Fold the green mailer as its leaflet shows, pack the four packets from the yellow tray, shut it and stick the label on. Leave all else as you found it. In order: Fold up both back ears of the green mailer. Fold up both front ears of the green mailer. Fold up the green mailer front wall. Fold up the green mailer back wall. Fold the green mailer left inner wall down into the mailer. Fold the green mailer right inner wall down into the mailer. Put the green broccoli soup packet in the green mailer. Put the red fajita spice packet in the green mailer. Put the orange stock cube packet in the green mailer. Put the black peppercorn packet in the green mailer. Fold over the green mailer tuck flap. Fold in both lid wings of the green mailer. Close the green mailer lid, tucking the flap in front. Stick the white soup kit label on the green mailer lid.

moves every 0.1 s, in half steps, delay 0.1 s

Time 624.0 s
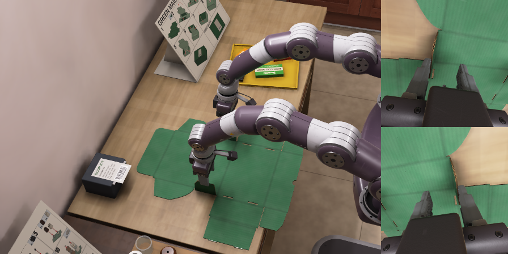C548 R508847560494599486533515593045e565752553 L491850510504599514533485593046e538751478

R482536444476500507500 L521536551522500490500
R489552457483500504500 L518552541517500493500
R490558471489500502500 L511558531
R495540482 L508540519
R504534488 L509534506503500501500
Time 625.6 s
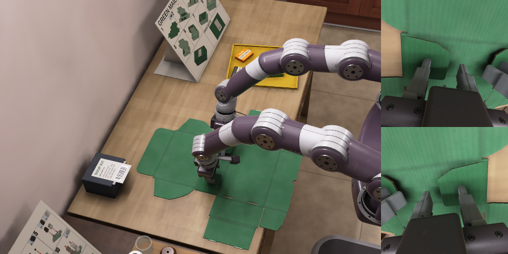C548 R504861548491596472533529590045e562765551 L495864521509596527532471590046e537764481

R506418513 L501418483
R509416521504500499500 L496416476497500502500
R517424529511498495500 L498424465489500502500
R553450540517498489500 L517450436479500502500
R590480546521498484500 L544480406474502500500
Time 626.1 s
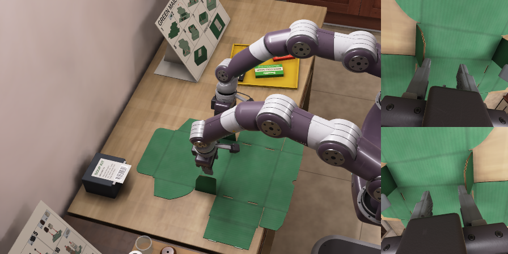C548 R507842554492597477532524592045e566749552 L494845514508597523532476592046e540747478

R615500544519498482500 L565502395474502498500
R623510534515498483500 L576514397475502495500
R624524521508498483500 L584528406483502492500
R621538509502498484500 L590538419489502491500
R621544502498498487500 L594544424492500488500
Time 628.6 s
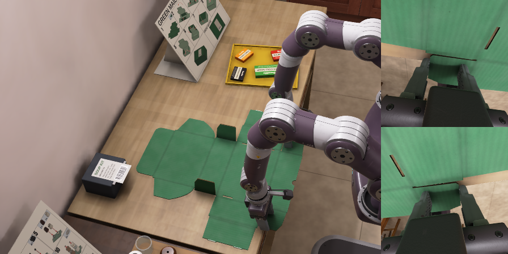C548 R564866557518598488534506594049e573745557 L536869476521598498533495594050e541744471

R496468486 L507466514
R495466482 L509466518
R493466478 L510466522
R492468474 L510468527
R490470466 L513470534
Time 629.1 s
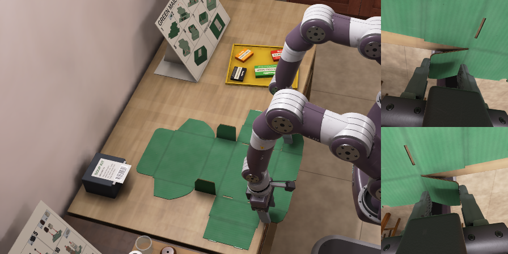C548 R563857555518598489534505594048e575738554 L537860478520598498532496595049e544737471

R485472459 L517472544507502496500
R481478450488500503500 L520476552513502494500
R480484444482500505500 L522484559519502492500
R479494439476498507500 L523494564522502490500
R478506438473498506500 L523508564526500488500
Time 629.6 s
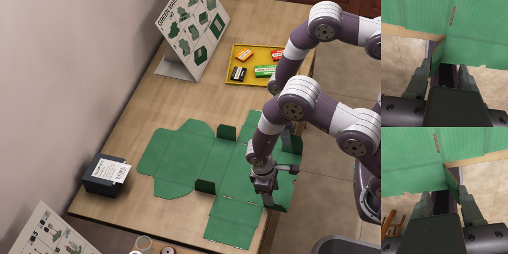C548 R560848544515598484534510594047e577731548 L541851489521598503533490594047e550730475

R479522442473500506510 L520524559527500487510
R482536447473500506500 L518538553524500486500
R487552458481500503500 L514554539517500489500
R491570472488500501493 L509570528509500492493
R489546483494500502500 L502544521
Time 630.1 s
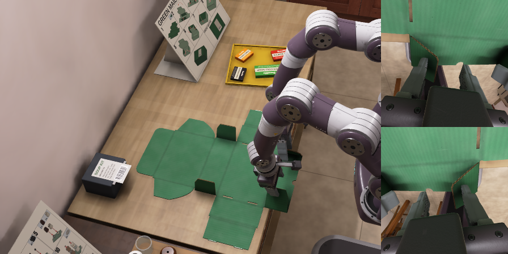C548 R555854532511594468532527591056e575736545 L545857502528594518532473591056e550735479

R502534489 L508532509504500499500
R507526496 L509526499
R506520498 L502520499
R500516500 L499516498
R500508500
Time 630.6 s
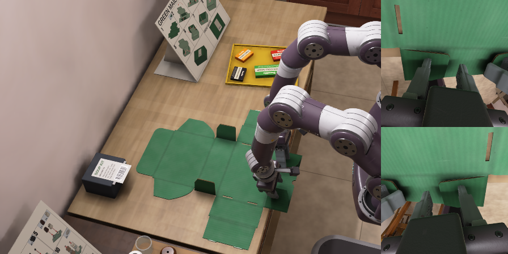C548 R554862530510594466532529590045e572744545 L546865504529594520532471590046e547743481

R501482502 L499482498
R501454504 L499456496
R503430508 L499432491
R506420513 L499422484
R510418522503500498500 L496418476494500502500
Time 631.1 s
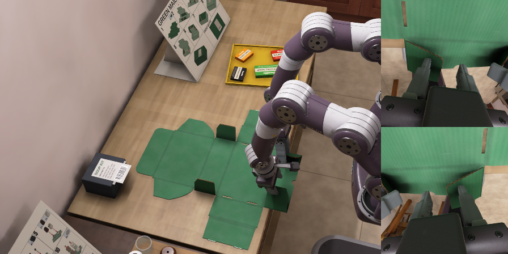C548 R555853531510594466532529590046e575738545 L545855502528594520531471590046e549737479

R509426528509500496500 L494426473489500502500
R506454520 L495454482
R504482507 L499482491
hold
R500498500
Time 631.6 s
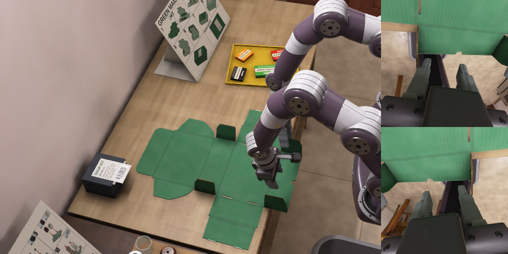C548 R556841536511595470533525591046e581726546 L544843498527595516531475592046e555725474

R500498500502498499540 L502500499498502501540
R488498503502482503540 L504500499499518506540
R471500507504460509540 L506500501502536511540
R454502511504438514515 L508500502503556515512
R439502514507424517500 L508502502503572519500
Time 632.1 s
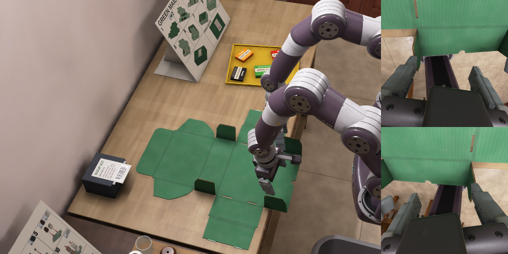C548 R552841537513596475513524596094e580727545 L544843498525596512548477584094e556724475

R433502515508416519500 L508502502503580522500
R432502516508414519500 L509500503503580522500
R432502516508414519500 L509500503501580523500
R431502515509414521500 L509502503501580523500
R426506515509414521500 L509502506503580522500
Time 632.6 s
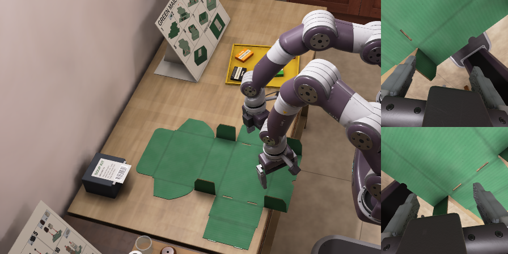C548 R534841541511599491440514578093e574733541 L546844499509600501595491529094e562722480

R419512515508418519500 L509504506502578521500
R415530513505436516500 L512520514490568518500
R417550512502462511500 L518540524478550517500
R423562510502482506500 L518552531471534517500
R435560510501494504500 L517554532469518515500
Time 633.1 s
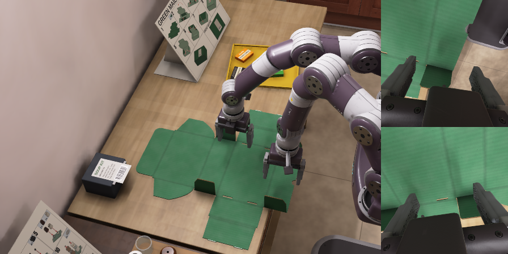C548 R513849545502600499406502535093e566746540 L549850503492599491596505471094e569725488

R456544505 L514542522476506511500
R479522502 L508520509489500505500
L506504501
R501498497501500502500
hold
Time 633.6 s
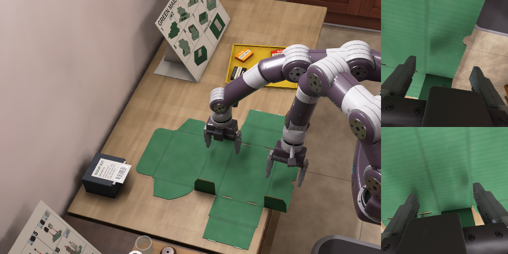C548 R504857546501600500406501533093e561761540 L551857507485596478594507466094e574736499

hold
R500522500 L498522501501502504500
R500542500 L497544502503502508500
R502548499 L497552502503502508500
R500540500 L498544501503502508500
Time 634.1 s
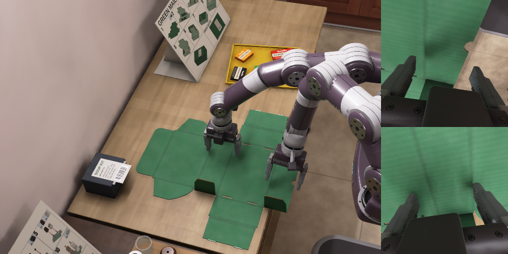C548 R504862546501600500406501533093e561766540 L551863508481596479593510465094e574740501

R502528499 L500528500
R502516499 L500514500
R503514498
R503518498
hold
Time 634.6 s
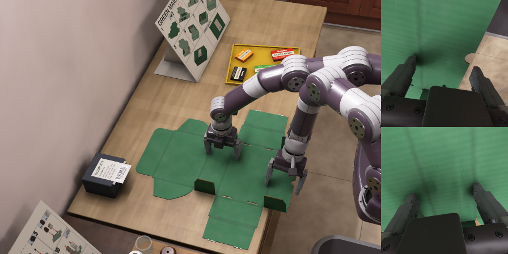C548 R503866546500600500406499533093e560771540 L551869508478596480592513464094e574747502

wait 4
L497500499
hold
hold
L499498498
hold
hold
